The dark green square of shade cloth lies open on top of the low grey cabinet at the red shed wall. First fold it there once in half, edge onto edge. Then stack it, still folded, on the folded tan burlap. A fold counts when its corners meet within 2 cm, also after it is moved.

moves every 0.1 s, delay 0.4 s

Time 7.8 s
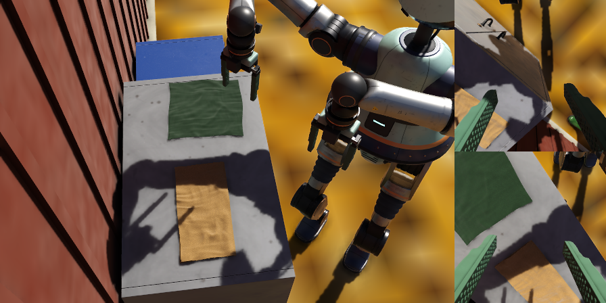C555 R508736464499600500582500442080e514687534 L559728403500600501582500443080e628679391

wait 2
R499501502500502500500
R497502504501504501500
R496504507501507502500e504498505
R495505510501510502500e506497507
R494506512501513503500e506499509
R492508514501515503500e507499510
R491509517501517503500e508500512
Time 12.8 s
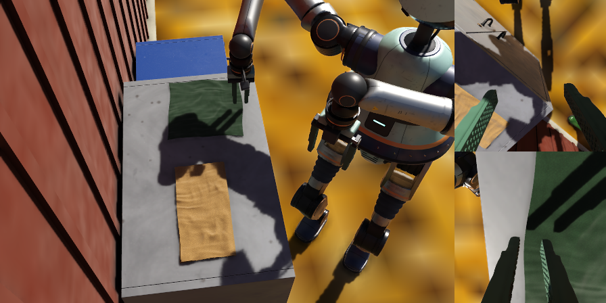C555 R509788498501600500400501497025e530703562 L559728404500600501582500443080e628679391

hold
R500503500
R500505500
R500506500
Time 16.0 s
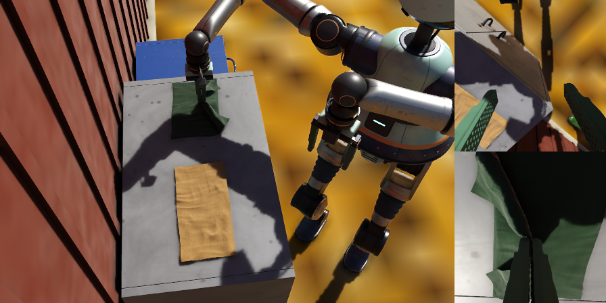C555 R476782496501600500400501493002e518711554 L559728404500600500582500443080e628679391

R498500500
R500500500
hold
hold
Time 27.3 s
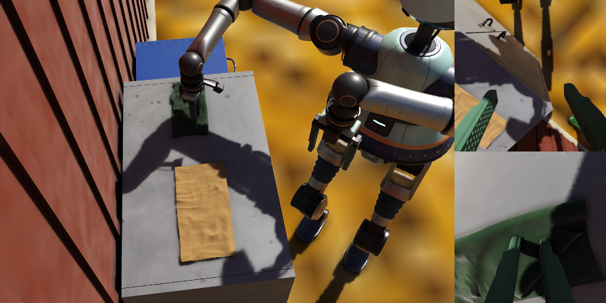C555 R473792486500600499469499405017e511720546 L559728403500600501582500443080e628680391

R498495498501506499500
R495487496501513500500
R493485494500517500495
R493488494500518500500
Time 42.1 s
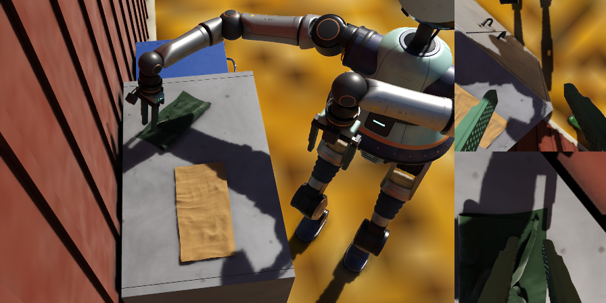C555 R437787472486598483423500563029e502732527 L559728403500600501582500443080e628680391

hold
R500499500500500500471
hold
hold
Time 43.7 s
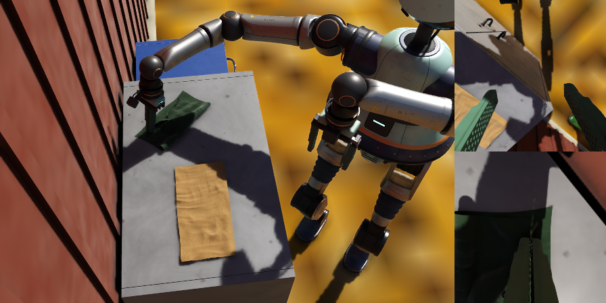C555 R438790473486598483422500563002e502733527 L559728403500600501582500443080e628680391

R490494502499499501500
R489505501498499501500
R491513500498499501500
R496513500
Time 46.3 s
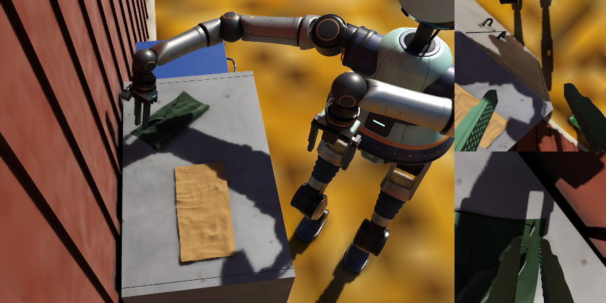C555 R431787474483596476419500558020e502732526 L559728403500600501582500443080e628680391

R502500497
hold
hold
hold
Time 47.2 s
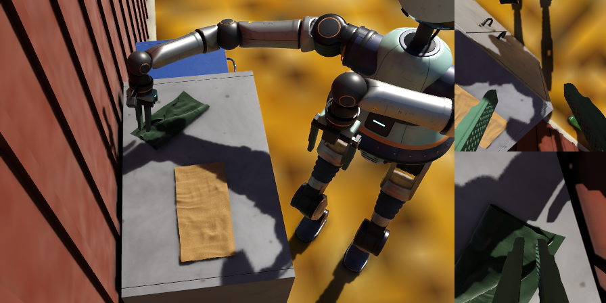C555 R435784468493597479404500529014e500733517 L559728403500600501582500443080e628680391

R500511500
R500510500
hold
R500505500
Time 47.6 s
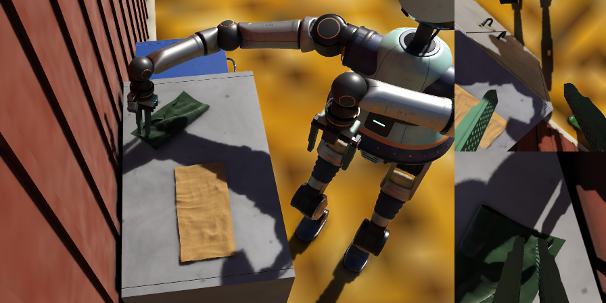C555 R434789468490597480405497530014e500734518 L559728403500600501582500443080e628680391

hold
hold
R498504501500500500528
R496503501
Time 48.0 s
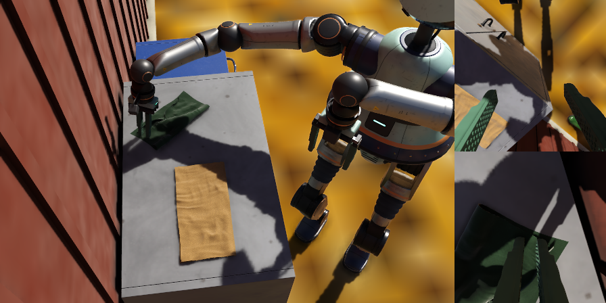C555 R434791468490597479405497530014e500735517 L559728404500600500582500443080e628680391

R494503501
R493503502
R494503502500499499500
R496503501500499498500
R498503501500500498500
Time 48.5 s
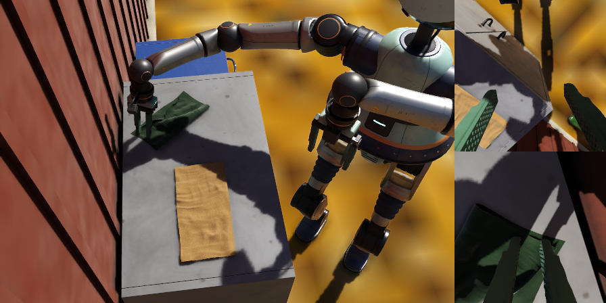C555 R433791468490597479405497530028e500735517 L559728404500600501582500443080e628680391

R499501501500500498500
R499493501
R501483499501499500500
R507476498502495501500
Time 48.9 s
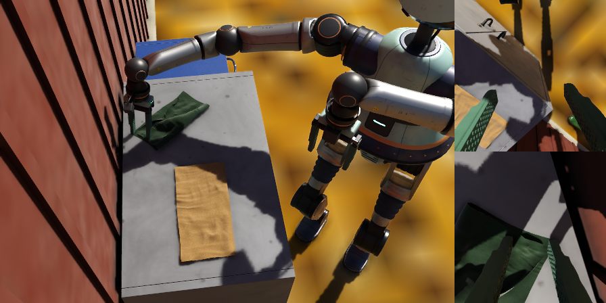C555 R431791469492597478404499529042e499735512 L559728403500600501582500443080e628680391

R514475497504491500500
R518481496506487499500
R518487495506486498500
R512494497504491498500
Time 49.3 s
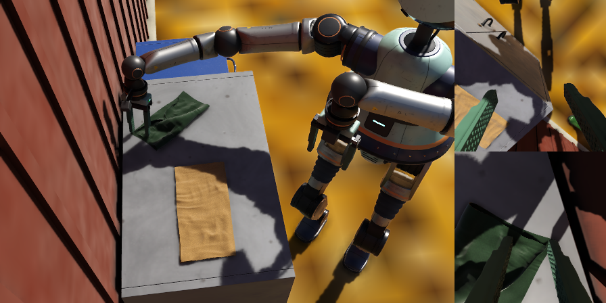C555 R430788469494598479404501529042e499733511 L559728403500600501582500443080e628680391

R505498499501496499500
hold
hold
R497501499503486501492
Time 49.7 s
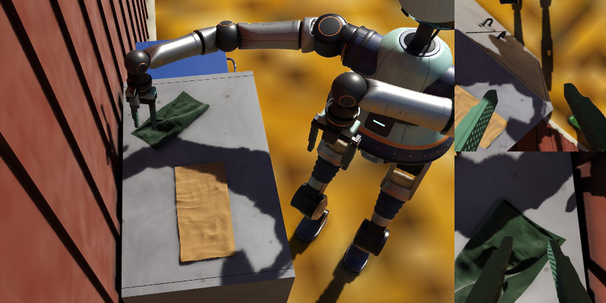C555 R437780467498599485401499512042e499731513 L559728403500600501582500443080e628680391

R495501498506472502500
R495502498507465503500
R494504500507464504500
R494505501507464503500
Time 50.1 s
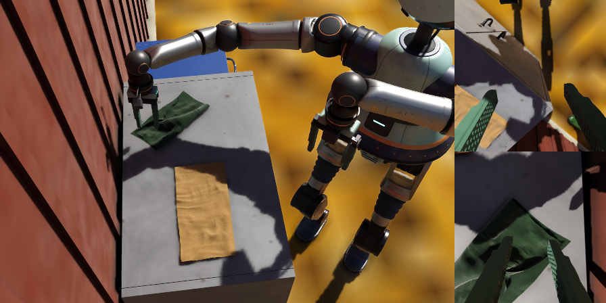C555 R438779467499599486400500509042e499731513 L559728404500600501582500443080e628680391

R494507499507465503500
R493512498507466504500
R494517499507470504500
R497519500504482502500
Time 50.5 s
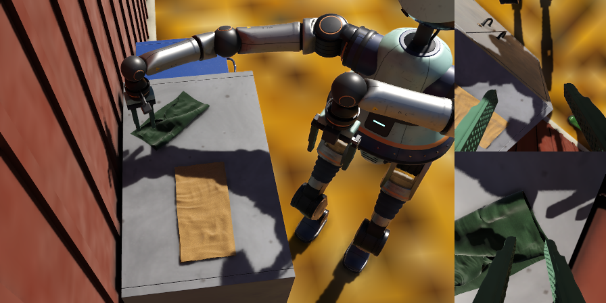C555 R436780467499600495407497463034e498729505 L559728403500600500582500443080e628680391

R499518500502493501500
R499516501
R500514500
R500508500
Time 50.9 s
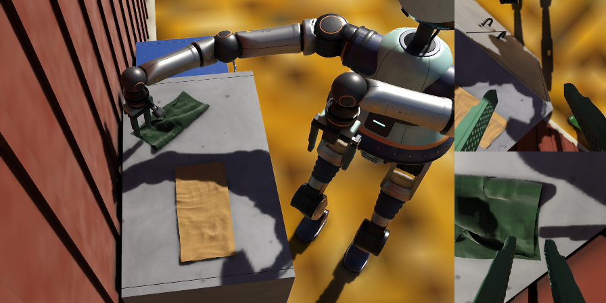C555 R434785466494600504436499423034e498730500 L559728403500600500582500443080e628680391

hold
R500505500
hold
R500505500500500500466
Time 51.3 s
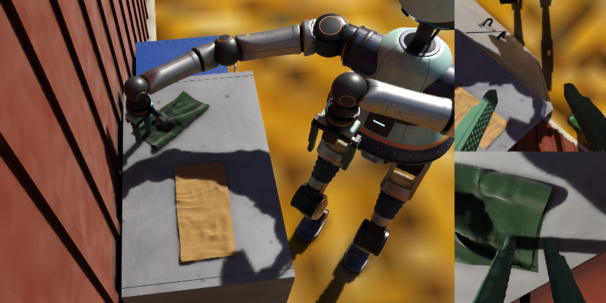C555 R433792466492600506441500419034e499732500 L559728403500600501582500443080e628680391

hold
hold
hold
hold
hold
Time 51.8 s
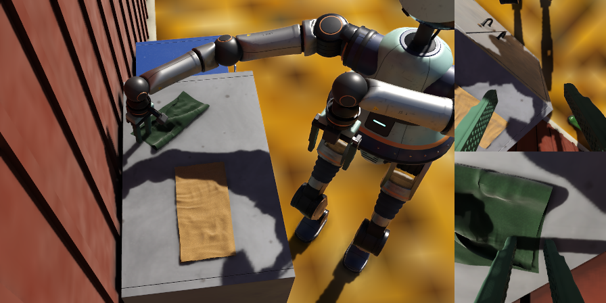C555 R433792466492600506441500419028e499732500 L559728404500600501582500443080e628680391

hold
hold
hold
hold
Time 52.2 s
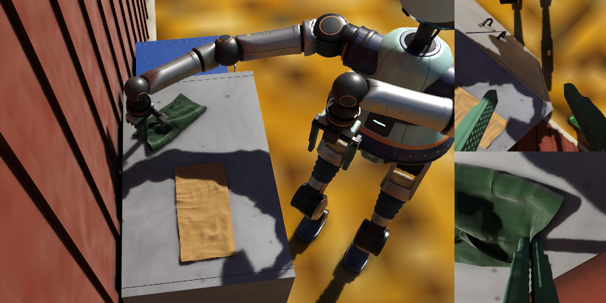C555 R433792466492600506441500419002e499733500 L559728403500600501582500443080e628680391

hold
R500504500
R500503500
R500496500496500501500
R501488499493500502500
R502481499493499500500
R504479496496498498500
R506481494499497498500
R507486494501496498500
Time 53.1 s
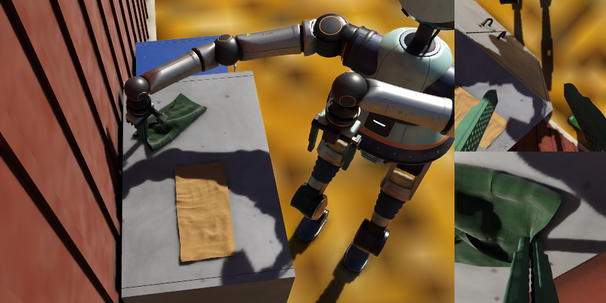C555 R433791466491600504441498419002e499733502 L559728403500600501582500443080e628680391

R505492496502497498500
R502498498501499499500
hold
hold
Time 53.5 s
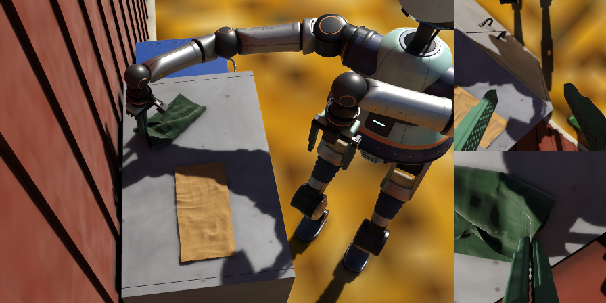C555 R435783465492600497443493418002e498730506 L559728403500600501582500443080e628680391

hold
R505490496501496498500
R511480491501492497500
R517475487501489496500
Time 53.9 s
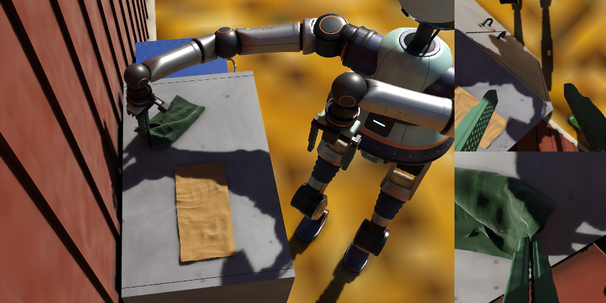C555 R436781464494600498445495416002e498729505 L559728403500600501582500443080e628680391

R522476484501486496500
R528481482501484497500
R534488482501483499500
R537492483500482499500
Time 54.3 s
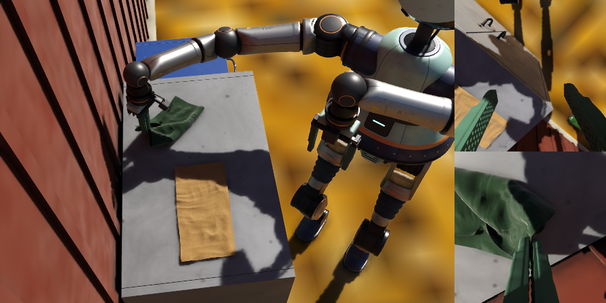C555 R438777462496600499450497413002e498728503 L559728403500600501582500443080e628680391

R538493483500482499500
R538494482500483499500
R537495481500484499500
R533494477500484499500
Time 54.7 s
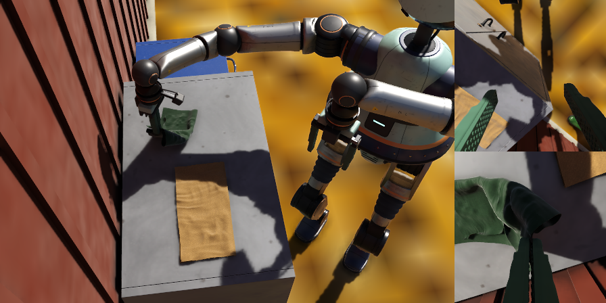C555 R450769455499600500471500404002e498726505 L559728403500600501582500443080e628680391

R529493471499483499500e499494485
R524494466499485500500e499490478
R519495464500488500500e501492473
R515497461500493500500e502491467
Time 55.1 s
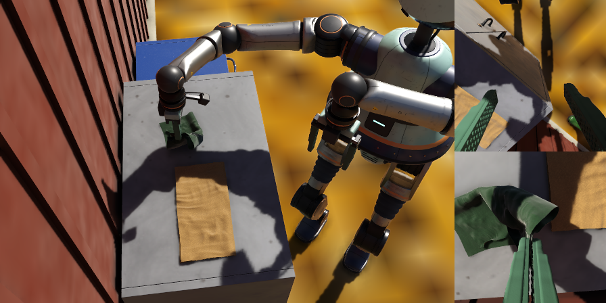C555 R466766447500600500496500400002e498728507 L559728403500600501582500443080e628680391

R512499460e504491465
R507500459
R503500461
R501501467
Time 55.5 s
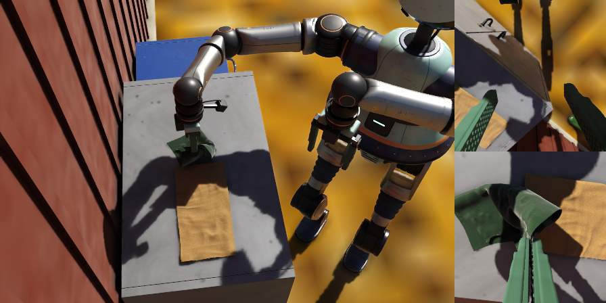C555 R477763434500600500518500402002e498725498 L559728404500600500582500443080e628680391

R499500475
R498500487
hold
hold
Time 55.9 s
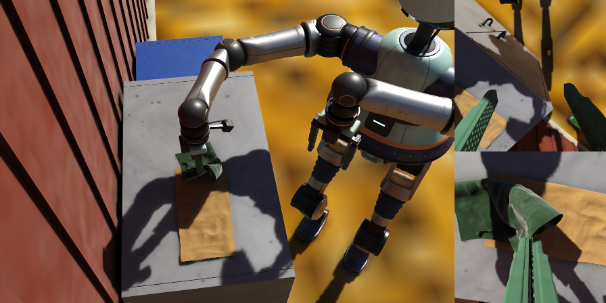C555 R481763416500600500520500402002e501722482 L559728404500600500582500443080e628680391

R500500501
hold
hold
R500497500e500496500 L500497500e500496500
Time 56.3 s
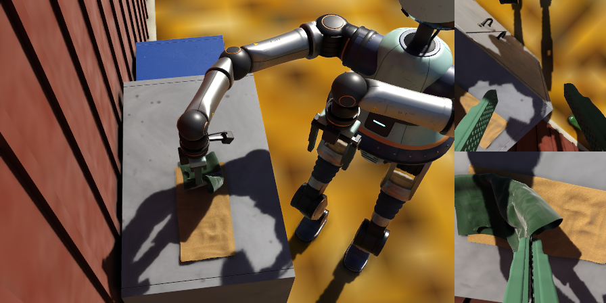C555 R480763409500600500520500402002e504720475 L559728403500600500582500443080e628680391

R500490500e500489500 L500490500e500489500
R500481500e500482500 L500481500e500482500
R501475500e500478499 L500476500e500478501
R500473500e501476499 L500473500e500477502
R500477500e500478499 L500476500e500479501
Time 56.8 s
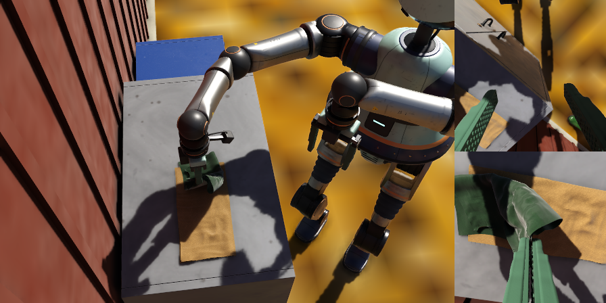C555 R480763410500600500520500402002e504720475 L559728403500600501582500443080e628679391

R500481500e500480500 L500480501e500480500
R500483500e500481500 L500484500e500481499
R500489500e499486501 L500490500e500484498
hold
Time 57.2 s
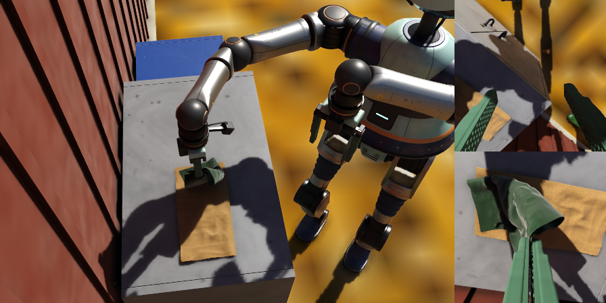C555 R480753410500600500520500402002e504711475 L559718403500600500582500443080e628670391

hold
hold
hold
hold
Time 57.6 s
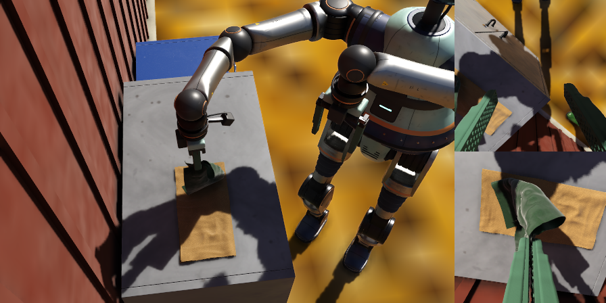C555 R480745410500600500520500402002e504703475 L559711404500600500582500443080e628662391

R499490507500499502500
R498481515500499503500
R497475526499500504500e491489528
R496475534499500505500e490485538
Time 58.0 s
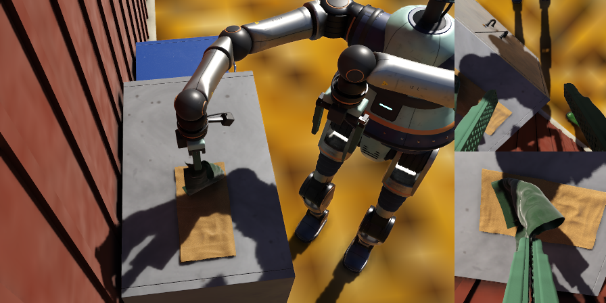C555 R480746410500600500520500402002e504703475 L559711403500600501582500443080e628662391

R495482542500500504500e491487544
R495490547500500503500e493492547
R495495550
R495497550
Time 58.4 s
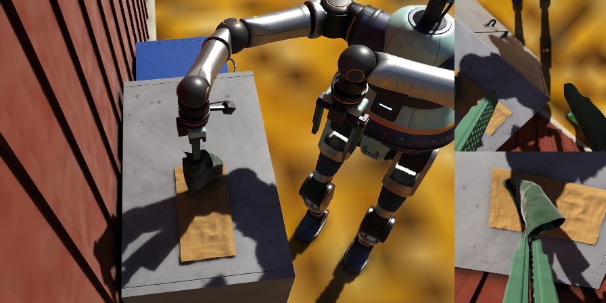C555 R480739416495600499521500402002e501700482 L559711403500600501582500443080e628662391

R495498548501500500500
R495499546
R496500546
R496500546
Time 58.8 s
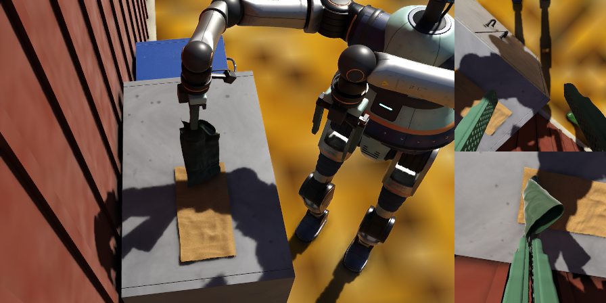C555 R477734435490599498521500402002e498697502 L559711404500600501582500443080e628662391

R495500545
R495500545500500500500
R495500546
R495500546
